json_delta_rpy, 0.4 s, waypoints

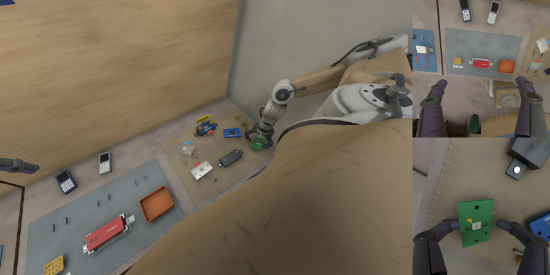R 187 -500 7, 0 0 -100, 96 29 0, 51, tips 0 -34 132, 0 34 133. L 358 198 373, 0 0 -100, 0 -100 0, 126, tips 0 75 146, 0 -74 147. Base. Head -42 54. Camera 70 -51 606, 43 -39 -82, -67 -75 0

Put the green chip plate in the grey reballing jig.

{"right": {"position": {"x": -3.7, "y": -0.9, "z": 2.9}, "grip": 0.48, "thumb": {"thumb_x": 0.0, "thumb_y": -5.5, "thumb_z": 7.4}, "index": {"index_x": 0.0, "index_y": 5.9, "index_z": 7.1}}, "left": {"position": {"x": -0.1, "y": 0.1, "z": 0.0}}, "base": {"forward": 0.1, "left": 0.1, "turn_left": 0.0}, "head": {"pan": 0.1, "tilt": 0.0}}
